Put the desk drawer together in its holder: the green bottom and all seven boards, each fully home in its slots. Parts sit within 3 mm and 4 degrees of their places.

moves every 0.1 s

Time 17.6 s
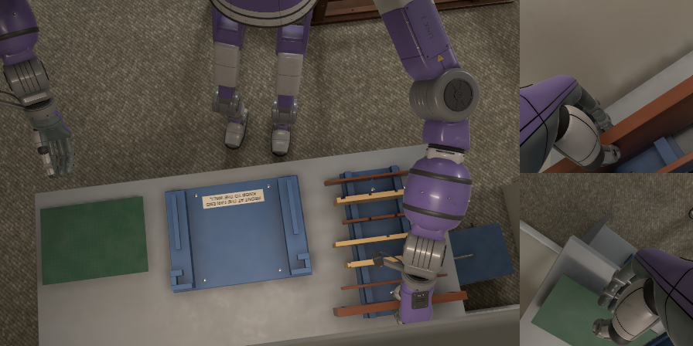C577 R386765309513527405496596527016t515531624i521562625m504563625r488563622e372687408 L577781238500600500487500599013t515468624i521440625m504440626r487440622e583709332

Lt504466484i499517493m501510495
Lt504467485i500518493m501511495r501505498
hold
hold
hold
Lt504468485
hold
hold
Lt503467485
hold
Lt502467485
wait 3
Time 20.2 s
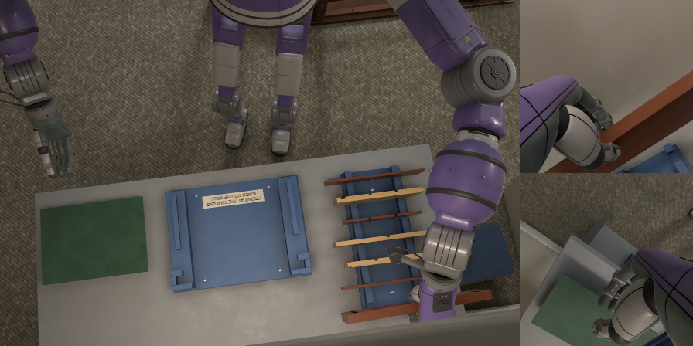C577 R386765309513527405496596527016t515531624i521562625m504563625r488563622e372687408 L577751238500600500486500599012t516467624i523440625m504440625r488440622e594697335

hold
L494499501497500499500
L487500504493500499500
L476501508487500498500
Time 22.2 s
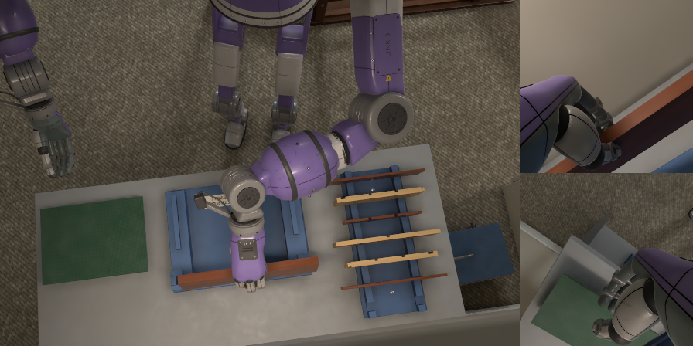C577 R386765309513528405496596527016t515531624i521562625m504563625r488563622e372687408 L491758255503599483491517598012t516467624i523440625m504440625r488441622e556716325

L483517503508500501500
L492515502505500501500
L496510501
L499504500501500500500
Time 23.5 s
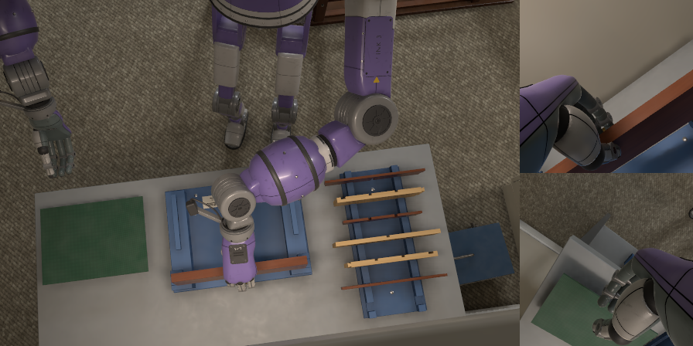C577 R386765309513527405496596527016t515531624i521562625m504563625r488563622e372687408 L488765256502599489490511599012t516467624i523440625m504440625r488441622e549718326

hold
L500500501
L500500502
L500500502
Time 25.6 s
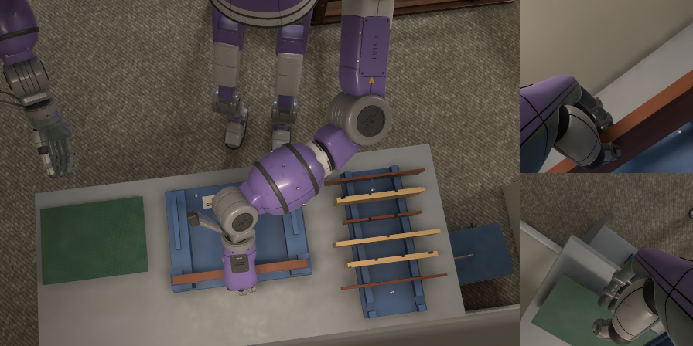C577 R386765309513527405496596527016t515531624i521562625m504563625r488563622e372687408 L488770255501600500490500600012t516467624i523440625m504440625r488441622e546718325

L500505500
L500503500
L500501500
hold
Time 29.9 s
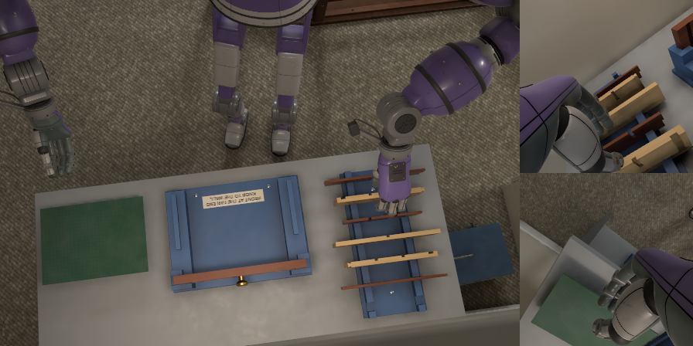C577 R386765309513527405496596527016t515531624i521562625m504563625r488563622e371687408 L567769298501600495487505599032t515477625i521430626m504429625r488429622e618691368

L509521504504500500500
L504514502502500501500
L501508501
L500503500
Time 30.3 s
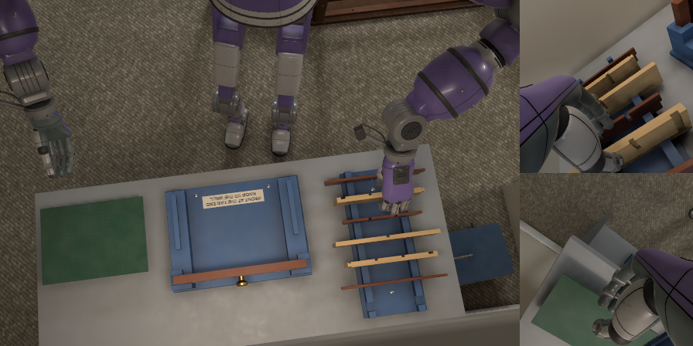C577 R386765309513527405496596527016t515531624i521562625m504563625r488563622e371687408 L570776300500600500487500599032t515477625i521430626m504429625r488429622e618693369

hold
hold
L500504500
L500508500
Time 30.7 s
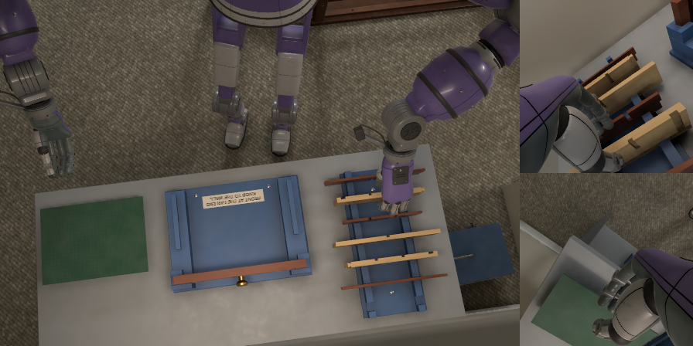C577 R386765309513527405496596527016t515531624i521562625m504563625r488563622e371687408 L569777300500600500487500599032t515477625i521430626m504429625r488429622e617693368

L500514500
L500518500
L500516500
L501510500
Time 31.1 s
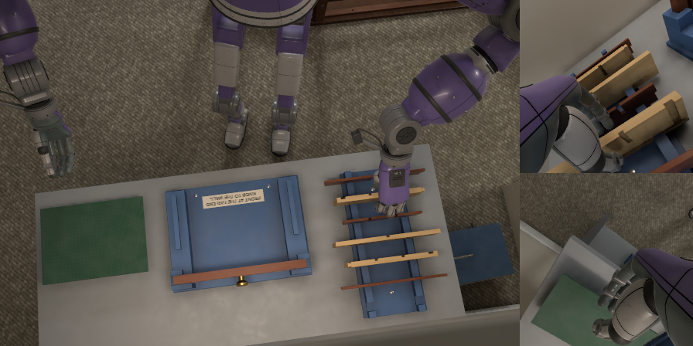C577 R386765309513527405496596527016t515531624i521562625m504563625r488563622e371687408 L570783300500600500487500599032t515477625i521430626m504429625r488429622e616697367

L500505500
hold
hold
hold
Lt500494500i500506500m500505500r500505500
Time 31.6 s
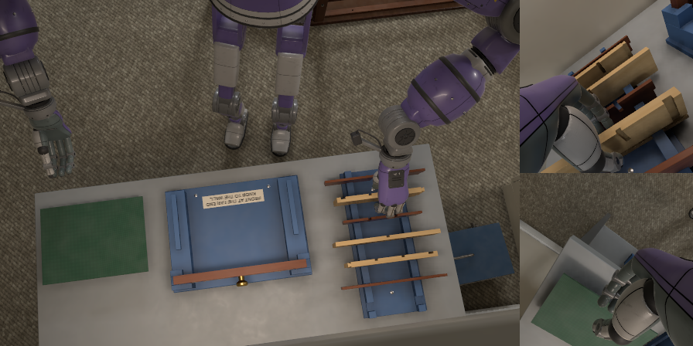C577 R386765309513527405496596527016t515531624i521562625m504563625r488563622e371687408 L570785300500600500487500599032t515477625i521430626m504430625r488430622e616698367

hold
Lt499495500i500506500m500505500r500505500
Lt499495500i500506500m500505500r500505500
Lt500495500i500506500m500505500r500505500
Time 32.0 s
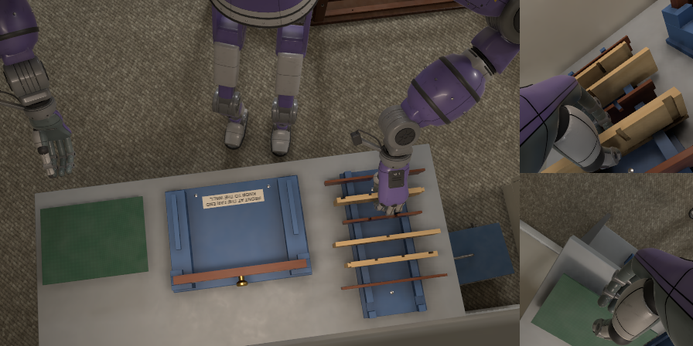C577 R386765309513527405496596527016t515531624i521562625m504563625r488563622e371687408 L570785300500600500487500599019t515471625i521437626m504436625r488436622e616698367

Lt500495500i500507500m500505500r500505500
Lt500495500i500507500m500505500r500505500
Lt500495500m500505500r500505500
Lt500500499i500501499m500505500r500505500
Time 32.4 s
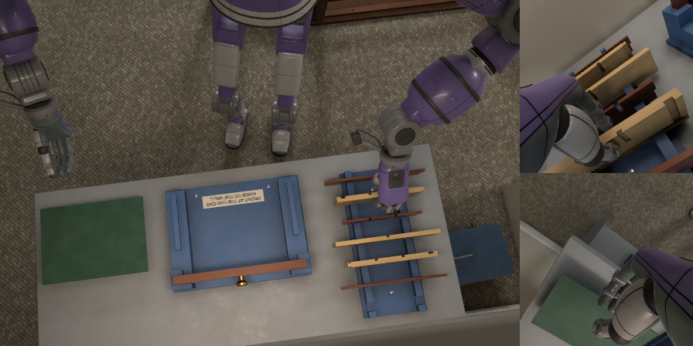C577 R386765309513527405496596527016t515531624i521562625m504563625r488563622e371687408 L570784300500600500487500599009t515467625i521443627m504443626r488443622e616698367

Lt500497499i500503499m500501500r500506500
Lt501483494i499511496m500502498r500502499
Lt503470489i499517494m500505497r500504498
Lt505462482i498522490m500508495r501506498
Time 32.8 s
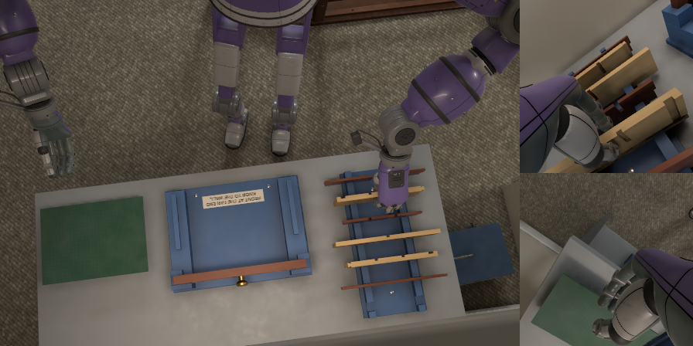C577 R386765309513527405496596527016t515531624i521562625m504563625r488563622e371687408 L570785300500600500487500599007t515466625i522444626m504444625r487444622e616698367

Lt504464483r501506498
hold
Lr501507497
Lm501508497
hold
hold
Lt505465483
hold
hold
hold
Lt504465484
Lt503465484m500508496
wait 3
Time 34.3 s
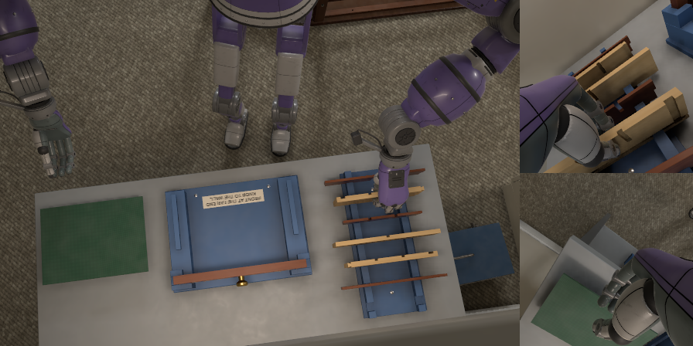C577 R386765309513527405496596527016t515531624i521562625m504563625r488563622e371687408 L570784300500600500487500599006t516465625i523445626m505444625r487444622e616698367

L500497500
L500493500
L500485500
L500476500
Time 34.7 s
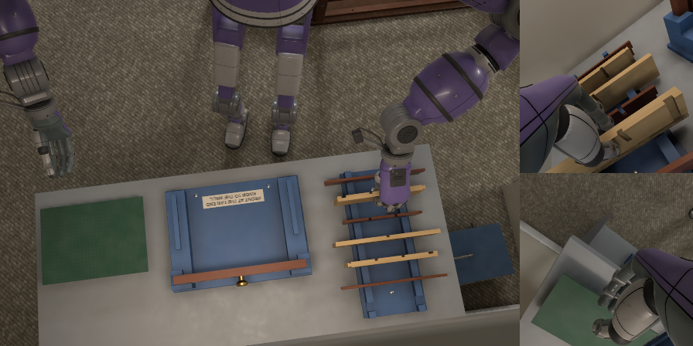C577 R386765309513527405496596527016t515531624i521562625m504563625r488563622e371687408 L569780300500600500487500599006t516465625i523444626m505444625r488445622e617696368

L500466500
L500459500
L500456500
L500457500
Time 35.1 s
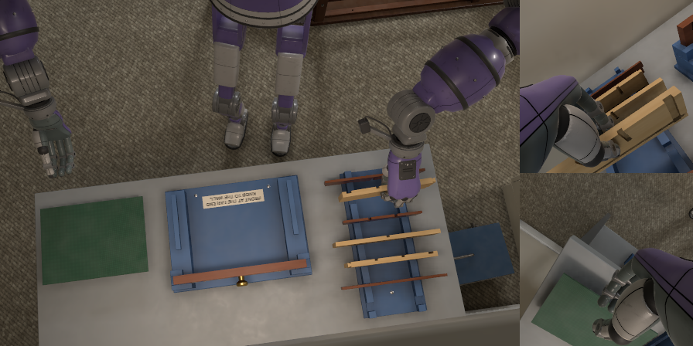C577 R386765309513527405496596527016t515531624i521562625m504563625r488563622e371687408 L570762300500600499487501599006t516465625i523445626m505444625r488445622e619687371

L500468500
L500479500
L500489500
hold
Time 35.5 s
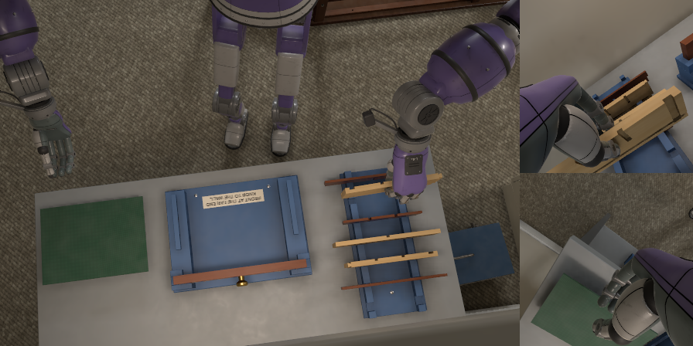C577 R386765309513527405496596527016t515531624i521562625m504563625r488563622e371687408 L570754300500600500487500599006t516465625i523444626m505444625r488445622e620682373

hold
L500500499
L499500499
L494500499498502500500
L487500499496506500500
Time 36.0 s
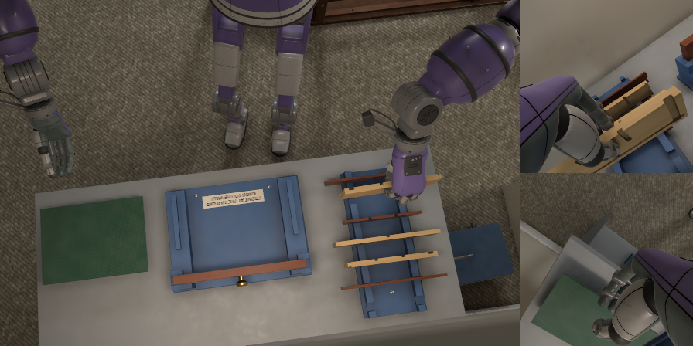C577 R386765309513527405496596527016t515531624i521562625m504563625r488563622e371687408 L569754299500600498488501599006t516465625i523444626m505444625r488445622e620682372

L475501498492512500500
L463501496489517501500
L455501494486520502500
L450501493485522502500
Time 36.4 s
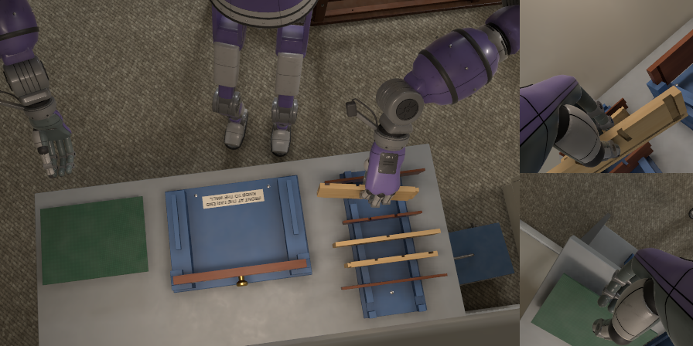C577 R386765309513527405496596527016t515531624i521562625m504563625r488563622e371687408 L554754297497599483511517598006t516465625i523444626m505444625r488445622e619688369

L448501494486522503500e490522485
L449500493489521503500
L448498492491521503500
L449499492494520503500
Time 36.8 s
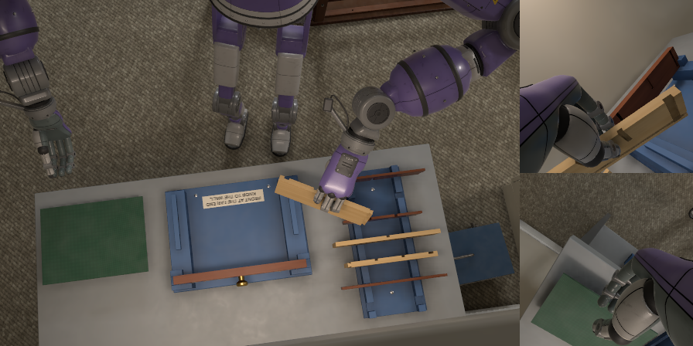C577 R386765309513527405496596527016t515531624i521562625m504563625r488563622e372687408 L530754293485594469541534585006t516465625i523444626m505444625r488445622e613699362

L448497490496519503500
L448498490497519502500
L449500491498519501500
L448501490499519501500e471505464
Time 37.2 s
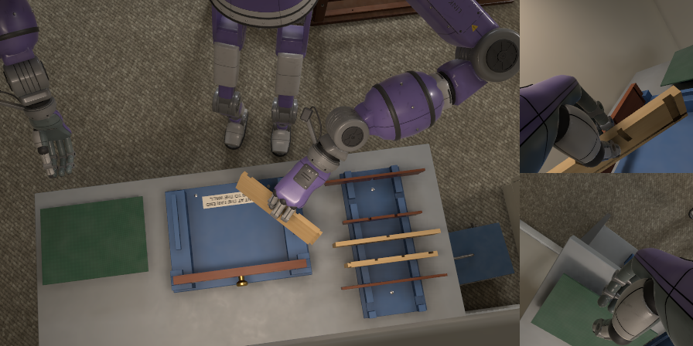C577 R386765309513528405496596527016t515531624i521562625m504563625r488563622e372687408 L507754289474592471562539568006t516465625i523444626m505444625r488445622e603707350

L447502490500519500500e466497460
L448503490501519498500e462489458
L447503490503520496500e455476455
L448504491504520494500e447462452
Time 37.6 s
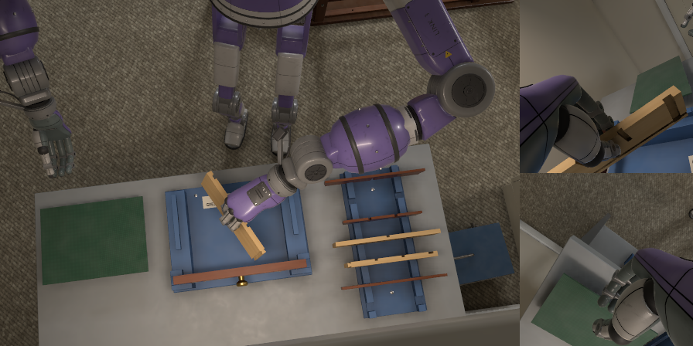C577 R386765309513528405496596527016t515531624i521562625m504563625r488563622e372687408 L483756285469593482581536547006t516465625i523444626m505444625r488445622e586702330

L462501492502515494500e453459464
L474501494502510495500
L480500496502508495500e463467482
L481502495501508495500e466477487
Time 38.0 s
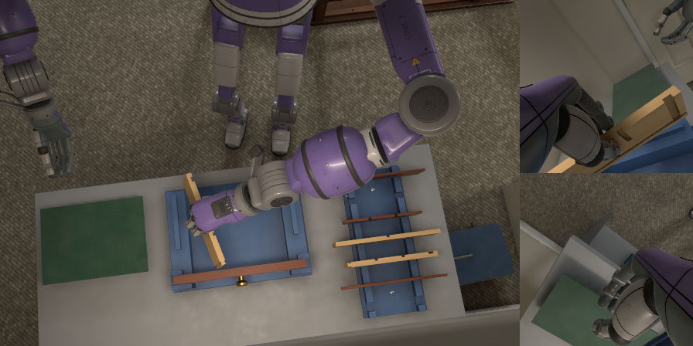C577 R386765309513527405496596527016t515531624i521562625m504563625r488563622e372687408 L470757282474596490591527531006t516465625i523444626m505444625r488445622e567686318

L480501494501508495500e472497493
L475501494502510494500e473518497
L471502495503514493500e466525498
L478503498502512495500e470518499
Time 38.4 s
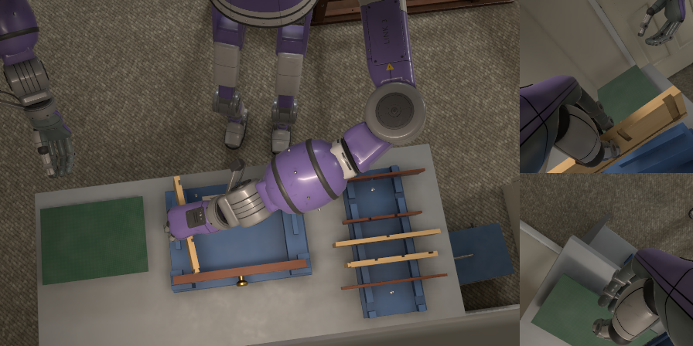C577 R386765309513528405496596527016t515531624i521562625m504563625r488563622e372687408 L459758280482598497597518517006t516465625i523444626m505444625r488445622e553690316

L487500499501508497500
hold
L499500500499501500500
hold
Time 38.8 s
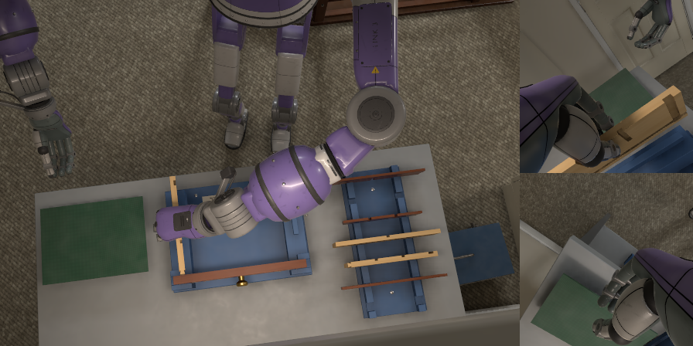C577 R386765309513527405496596527016t515531624i521562625m504563625r488563622e372687408 L456758280485599498598515510006t516465625i523444626m505444625r488445622e548692316

hold
L501503498
L501505496500501500500
L501504496
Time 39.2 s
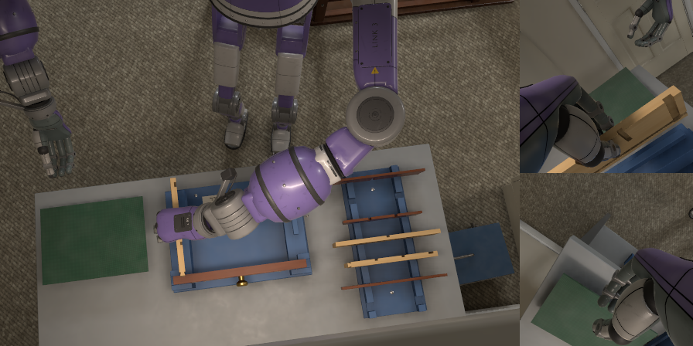C577 R386765309513527405496596527016t515531624i521562625m504563625r488563622e372687408 L456759279485599498598516509006t516465625i523444626m505444625r488445622e548694316

L500501497
L500500498
hold
L500501499
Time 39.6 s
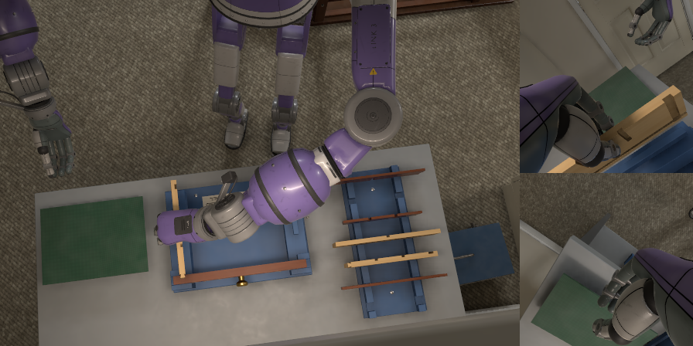C577 R386765309513527405496596527016t515531624i521562625m504563625r488563622e372687408 L456759278484599498598516509006t516465625i523444626m505444625r488445622e547694316

L501502499
hold
L502501500
L502501500500500499500
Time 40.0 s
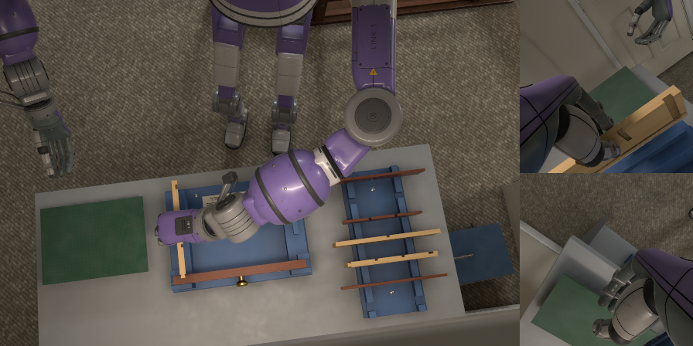C577 R386765309513527405496596527016t515531624i521562625m504563625r488563622e372687408 L456760278484599498598516509006t516465625i523444626m505444625r488445622e547695316

L501501500501500498500
L498500500501500496500
L497501499501500494500
L496501499501500492500
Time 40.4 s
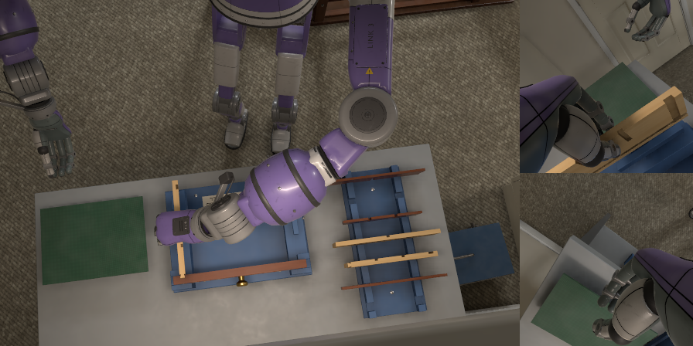C577 R386765309513527405496596527016t515531624i521562625m504563625r488563622e372687408 L456760278490600500599510509006t516465625i523445626m505444625r488445622e544693316

L495502499501500491500
L495502499501499493500
L497502499500499495500
L499501500500500497500
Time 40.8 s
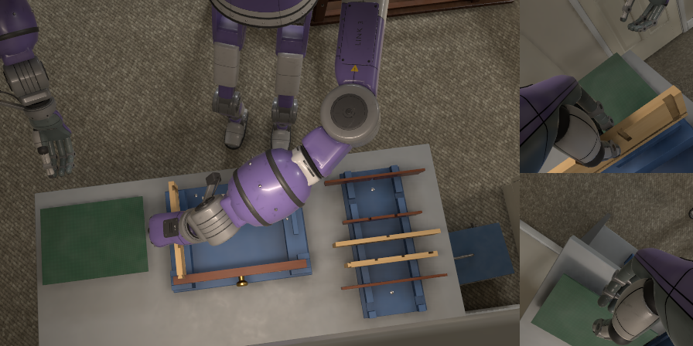C577 R386765309513527405496596527016t515531624i521562625m504563625r488563622e372687408 L455761277500600501600500509006t516465625i523444626m505444625r488445622e537691316

hold
hold
hold
L500502500
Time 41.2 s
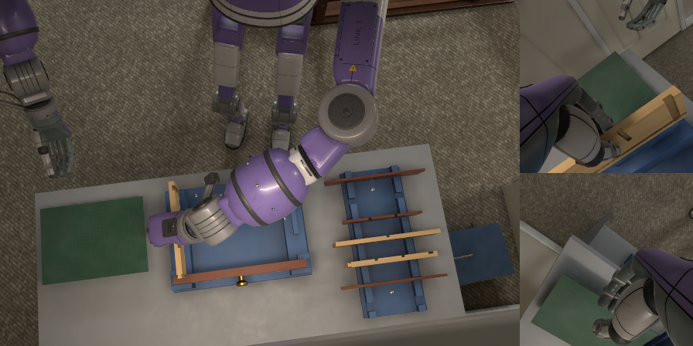C577 R386765309513527405496596527016t515531624i521562625m504563625r488563622e372687408 L455761278502600501600498509006t516465625i523444626m505444625r488445622e537691316

L500505500
L500509500
L500512500499500500500
L500515500
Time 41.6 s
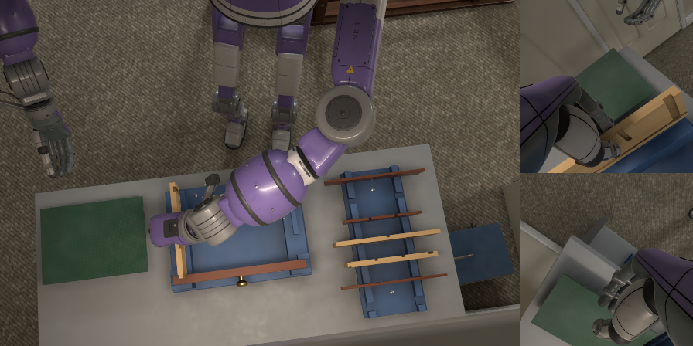C577 R386765309513527405496596527016t515531624i521562625m504563625r488563622e372687408 L455766278502600500600498509006t516465625i523444626m505444625r488445622e536693316

L500516500
L500515500
L500515500e494506502
L500512500500499500500e495504501
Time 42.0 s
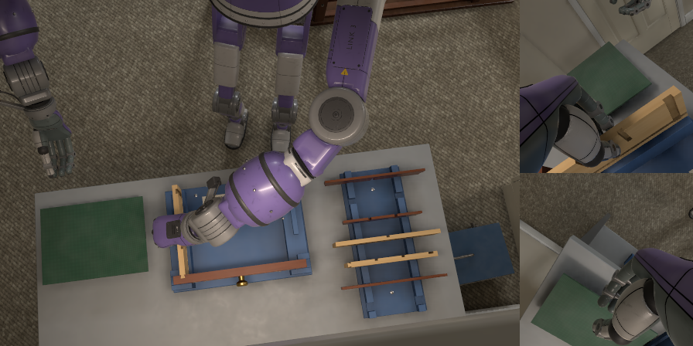C577 R386765309513527405496596527016t515531624i521562625m504563625r488563622e372687408 L455773278502600500600498509006t516465625i523444626m505444625r488445622e534697318

L499509500
L499506500500499500500
L499503500
L499502500
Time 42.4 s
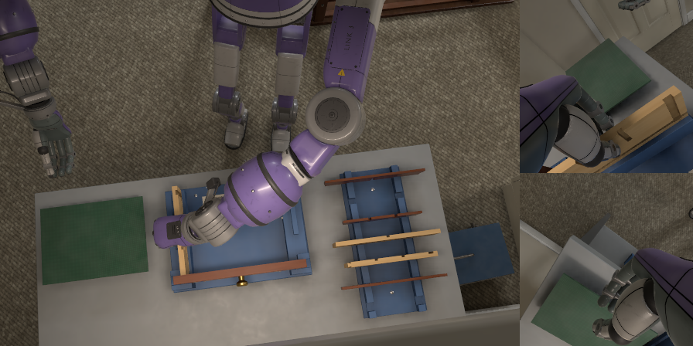C577 R386765309513527405496596527016t515531624i521562625m504563625r488563622e372687408 L455775278502600500599498510006t516465625i523445626m505444625r488445622e533699318

hold
L500501500
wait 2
Lt502482494i498511496m500504498r500503499
Lt500501500i500501500m500501500r500501500
L500500500i500499500m500499500r500499500
Lt500501500i500498500m500498500r500498500
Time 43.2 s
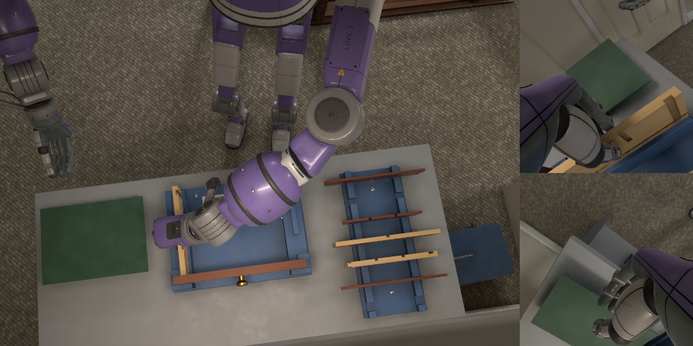C577 R386765309513527405496596527016t515531624i521562625m504563625r488563622e372687408 L454775278502600500599498510009t516468625i523444627m505444625r487445622e533699318

Lt500501500i500498500m500497500r500497500
Li500497500m500497500r500497500
L500497500t500506499i500491499m500492500r500492499
L502492500499499500500t499508499i499489499m500490500r500492499
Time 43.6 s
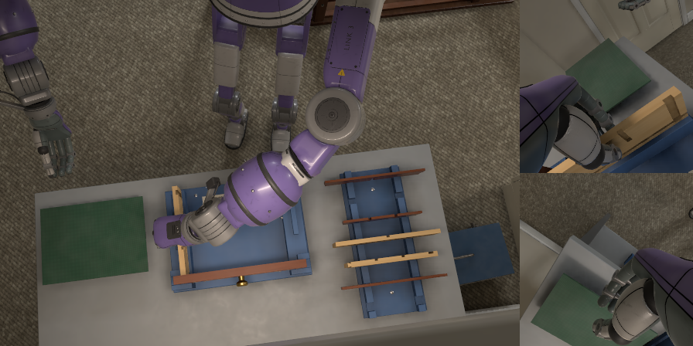C577 R386765309513527405496596527016t515531624i521562625m504563625r488563622e372687408 L454775278502600500599498510016t516470625i523439626m505439625r487440622e533699318

L508484499498496501500t499505499i499492499m500493500r500491500
L515479498496493503500i499497500
L522481497494491505500i499500500r500497500
L526487498494489506500m499500500e533469495
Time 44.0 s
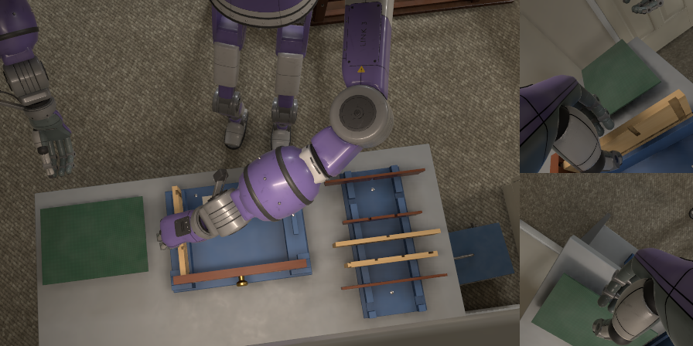C577 R386765309513527405496596527016t515531624i521562625m504563625r488563622e372687408 L460767277498600494598503520028t515475624i522431626m505432625r487431622e544690315

L529490497493488506500e530467497
L527493498494490506500e529481501
L522497501496491505500e534506505
L521498500496491505500e539524509
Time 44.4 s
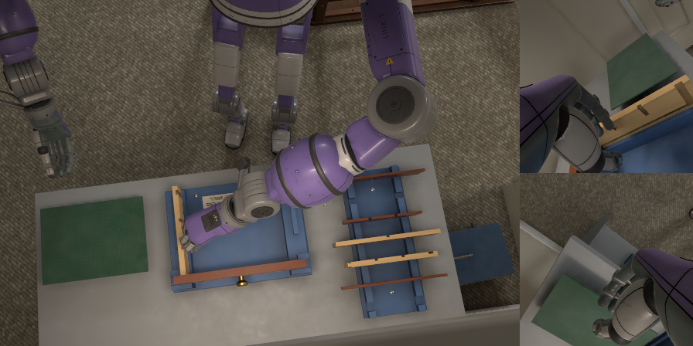C577 R386765309513527405496596527016t515531624i521562625m504563625r488563622e372687408 L471764276491598484593514534028t515475624i521432626m504432625r487431622e558683316

L522498498495491505500e540532514
L524496497494490505500e538534518
L535497496493487506500e544538526
L547498494492483506500e548536533
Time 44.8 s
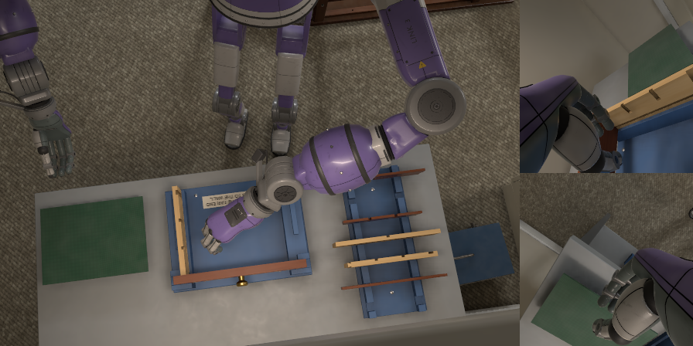C577 R386765309513528405496596527016t515531624i521562625m504563625r488563622e372687408 L483762275486596474585525547028t515475624i521432626m504432625r487431622e576698324

L556496493493480506500e545526535
R500499500 L555496493495481505500
L554499493497482503500
L553500493499482502500
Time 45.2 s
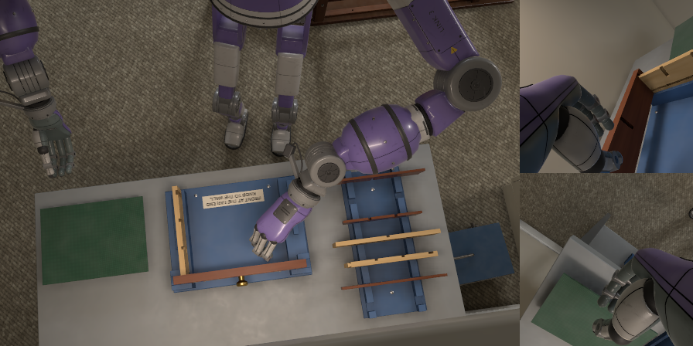C577 R386765309513527405496596527016t515531624i521562625m504563625r488563622e372687408 L507760271489592463566535566028t515475624i521432626m504432625r487431622e594706338

L552501493501483502500
L554502492502482502500e522492520
L553503492503482502500
L553503492505482501500
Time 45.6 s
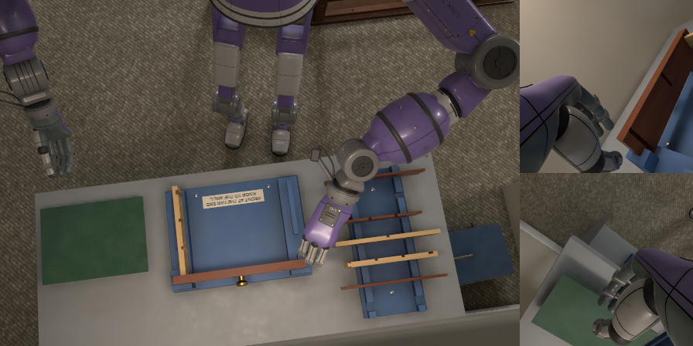C577 R386765309513527405496596527016t515531624i521562625m504563625r488563622e372687408 L531761268496593463545535582028t515475624i521432626m504432625r487431622e603703348

L553505492508482501500
L553505491510481502500
L554506490513480503500
L552506490514480503500
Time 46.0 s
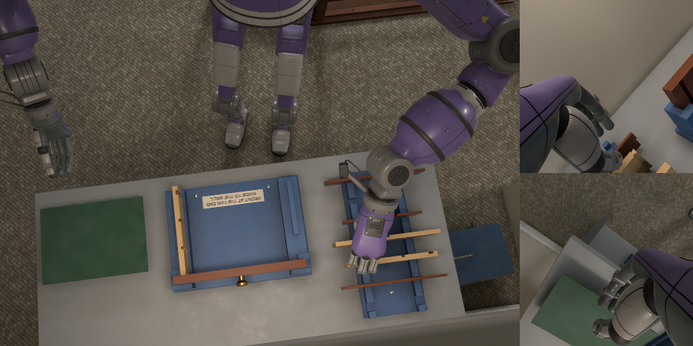C577 R386765309513527405496596527016t515531624i521562625m504563625r488563622e372687408 L555763265501597477518522596028t515475624i521432626m504432625r487431622e608699352

L547510492514481502500e501491497
L539515493512484502500
L528520495509487502500
L517522497506491501500
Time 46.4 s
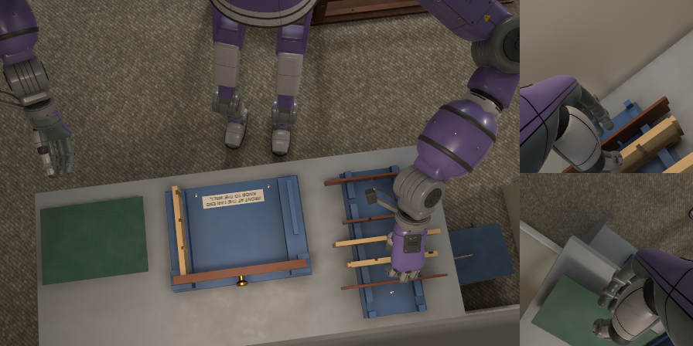C577 R386765309513527405496596527016t515531624i521562625m504563625r488563622e372687408 L572770263500600496493504600028t515475624i521432626m504432625r487431622e607697350

L509519498504494500500
L504513499502496500500
L501507500
hold
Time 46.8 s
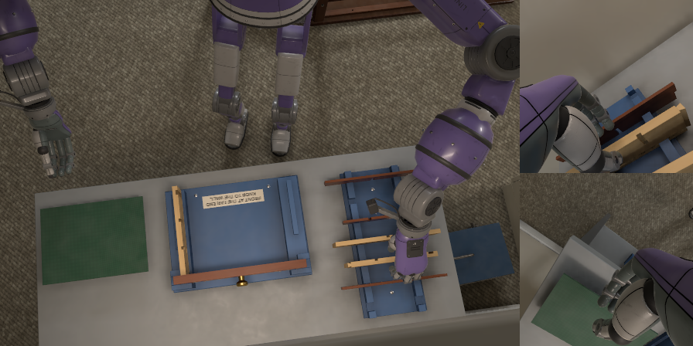C577 R386765309513527405496596527016t515531624i521562625m504563625r488563622e372687408 L575776263500600500486500599028t515475624i521432626m504432625r487431622e605700349

hold
hold
L500503500
L500508500
L500514500
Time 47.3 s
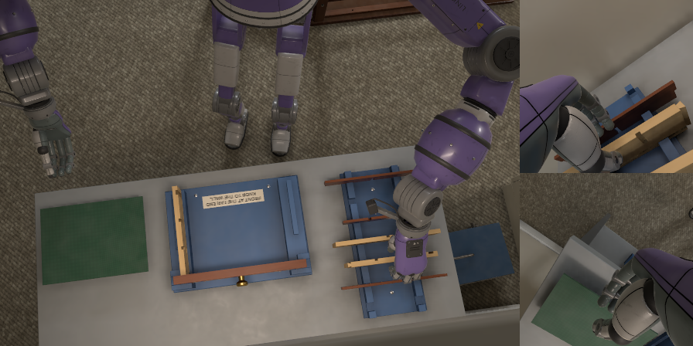C577 R386765309513527405496596527016t515531624i521562625m504563625r488563622e372687408 L575778263500600500486500599028t515475624i521432626m504432625r487431622e605700348

L500518500
L500516499
L500511499
L499505500
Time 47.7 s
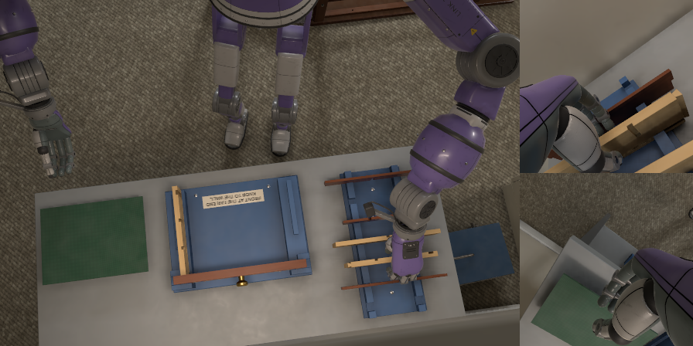C577 R386765309513527405496596527016t515531624i521562625m504563625r488563622e372687408 L575784262500600500486500599028t515475624i521432626m504432625r487431622e603704347

hold
hold
Lt500498500i500504500m500502500r500503500
Lt500496500i500506500m500504500r500505500
Lt500496500i500506499m500504500r500505500
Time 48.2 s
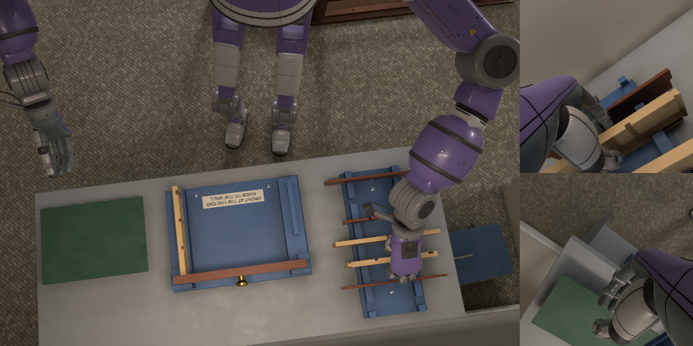C577 R386765309513527405496596527016t515531624i521562625m504563625r488563622e372687408 L574785262500600500486500599024t515473624i521435626m504434625r487434622e603704347

Lt500496500i500506499m500504500r500505500
Lt500497500i500505500m500504500r500505500
Lt500497500m500504500r500505500
Lt500497500i500504500m500504500r500505500
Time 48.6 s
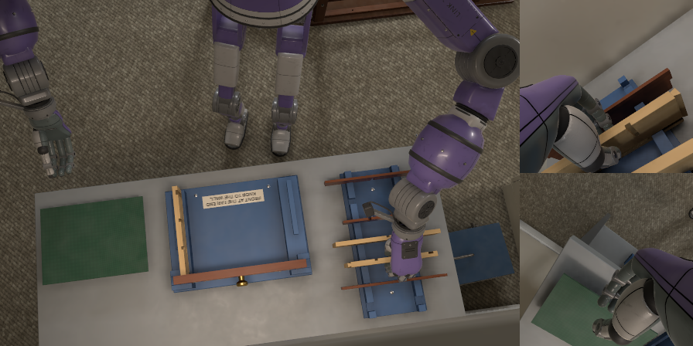C577 R386765309513527405496596527016t515531624i521562625m504563625r488563622e372687408 L574785262500600500486500599014t515469624i521441625m504439625r487440622e603704347

Lt500496500i500505500m500504500r500505500
Lt500496500i500505500m500505500r500505500
Lt500501500i500499500m500505500r500503500
Lm500505500r500500499
